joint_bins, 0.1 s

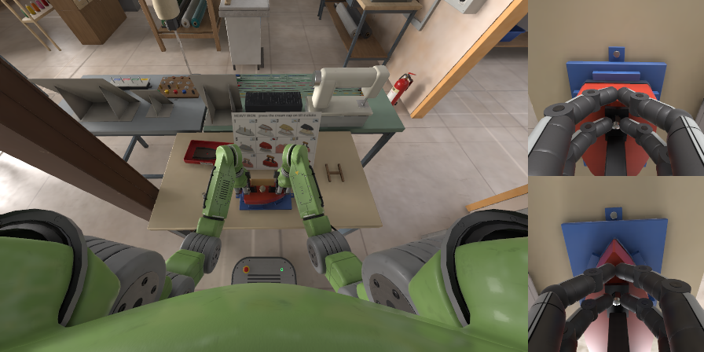R joints -14 -14 46 72 140 129 -31, 457 -79 90, 0 11 -99, -100 1 0, 0, tips 18 -7 146, 18 7 145, -18 12 147, -18 -11 147. L joints -12 -8 33 83 136 135 -37, 455 91 89, 0 -12 -99, 100 0 0, 0, tips 18 8 146, 18 -6 146, -18 -11 147, -18 12 146. Torso joints 848. Base. Head 0 60. Camera 99 0 827, 50 0 -87, 0 -100 0

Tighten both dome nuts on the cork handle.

125 127 122 137 126 127 177 0 128 128 128 128 128 128 128 128 128 128 128 128 127 132 134 115 126 130 83 0 128 128 128 128 128 128 128 128 128 128 128 128 128 128 128 128 128 128
